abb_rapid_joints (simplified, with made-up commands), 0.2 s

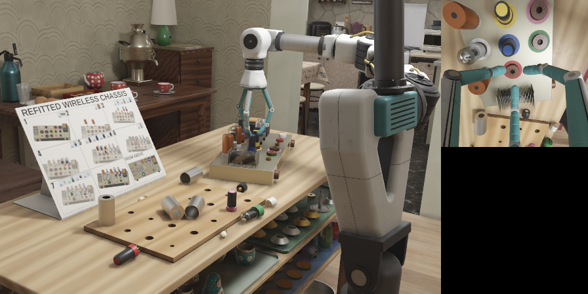R joints 116 55 -107 71 -80 93 25, 629 -382 133, -2 0 -100, -99 17 1, 34, tips 0 -23 199, 20 12 199, -20 12 200. Torso joints 249. Base. Camera -380 898 548, 64 -72 -28, -74 -67 3
MoveAbsJ [115.9,55.1,-106.8,71.3,-79.9,92.6,24.6], v10, fine, tool0;
g_MoveTo 33.5;
Set_thumb [0.0,-23.1,199.4];
Set_index [19.7,11.8,198.9];
Set_middle [-20.0,12.2,199.6];
Set_torso [249.4];
Set_base [0.0,0.0,0.0];

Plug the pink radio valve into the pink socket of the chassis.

MoveAbsJ [116.3,56.4,-105.5,85.6,-79.3,91.7,37.7], v300, fine, tool0;
g_MoveTo 35.3;
Set_thumb [0.0,-24.1,199.4];
Set_index [20.7,11.8,199.9];
Set_middle [-21.0,12.2,199.6];
Set_base [-0.1,0.0,0.0];
